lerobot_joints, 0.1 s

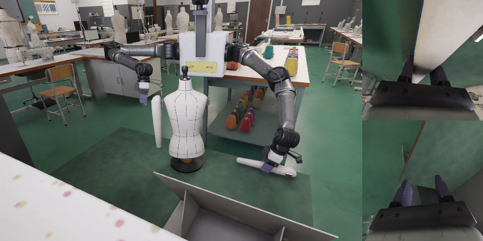R joints 100 60 -111 129 70 -73 -48, 443 -261 214, 28 -2 -96, 82 52 23, 53. L joints 78 38 -121 42 -46 62 73, 619 419 22, -3 -31 -95, 99 -12 0, 37. Torso joints 267. Base. Camera 1426 279 647, -85 -27 -46, -29 96 -3
{"right_j1.pos": 100.3, "right_j2.pos": 59.8, "right_j3.pos": -110.8, "right_j4.pos": 129.3, "right_j5.pos": 70.3, "right_j6.pos": -73.1, "right_j7.pos": -48.1, "right_grip.pos": 57, "left_j1.pos": 78.5, "left_j2.pos": 38.2, "left_j3.pos": -120.6, "left_j4.pos": 42.5, "left_j5.pos": -45.9, "left_j6.pos": 61.9, "left_j7.pos": 72.9, "left_grip.pos": 40, "t1.pos": 266.6, "forward.pos": 0.0, "left.pos": 0.0, "turn_left.pos": 0.0}

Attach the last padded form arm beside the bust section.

{"right_j1.pos": 100.3, "right_j2.pos": 59.7, "right_j3.pos": -110.8, "right_j4.pos": 129.3, "right_j5.pos": 70.3, "right_j6.pos": -73.1, "right_j7.pos": -48.1, "right_grip.pos": 57, "left_j1.pos": 82.7, "left_j2.pos": 41.0, "left_j3.pos": -121.6, "left_j4.pos": 48.7, "left_j5.pos": -47.9, "left_j6.pos": 61.3, "left_j7.pos": 75.2, "left_grip.pos": 0, "t1.pos": 266.8, "forward.pos": 0.0, "left.pos": 0.0, "turn_left.pos": 0.0}
